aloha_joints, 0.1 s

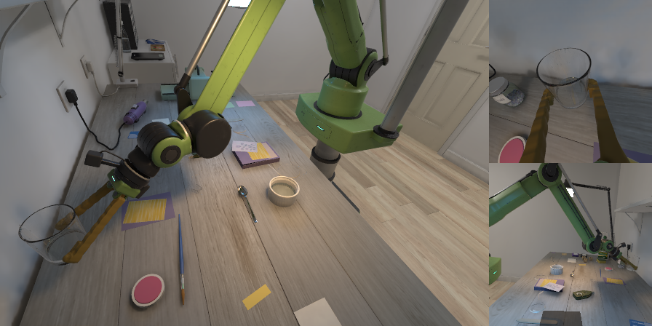R joints -22 52 142 -1 33 1, 965 366 81, 77 30 -56, 36 -93 0, 73. Torso joints 218. Camera 751 698 490, -31 -72 -62, -94 33 8
[-0.381, 0.915, 2.480, -0.024, 0.583, 0.017, 0.76, 0.218]

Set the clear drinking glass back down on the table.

[-0.377, 0.983, 2.490, -0.024, 0.572, 0.020, 0.66, 0.218]
